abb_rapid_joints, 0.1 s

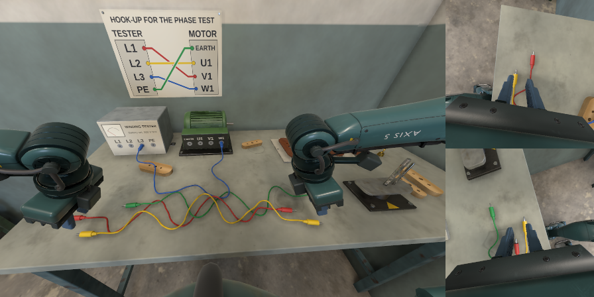R joints 122 48 -115 133 -78 100 -7, 315 -249 75, -2 -42 -91, -100 7 -1, 26. L joints 132 59 -127 136 -87 98 -28, 323 310 75, 5 42 -91, 99 -12 0, 26. Torso joints 247. Base. Head -4 35. Camera 117 -6 392, 81 -6 -58, -7 -100 0
T_ROB_R: MoveAbsJ [121.6,47.6,-114.8,132.9,-78.3,100.2,-7.2], vmax, fine, tool0;
T_ROB_R: g_MoveTo 26.0;
T_ROB_L: MoveAbsJ [132.4,59.3,-127.2,135.9,-86.9,98.3,-28.3], vmax, fine, tool0;
T_ROB_L: g_MoveTo 26.0;
Set_torso [247.2];
Set_base [0.0,0.0,0.0];
Set_head [-4.0,35.5];

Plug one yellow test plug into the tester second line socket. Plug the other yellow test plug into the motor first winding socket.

T_ROB_R: MoveAbsJ [120.2,47.9,-117.9,133.1,-79.7,98.1,-2.5], vmax, fine, tool0;
T_ROB_L: MoveAbsJ [129.7,58.8,-128.7,136.0,-88.3,97.0,-22.7], vmax, fine, tool0;
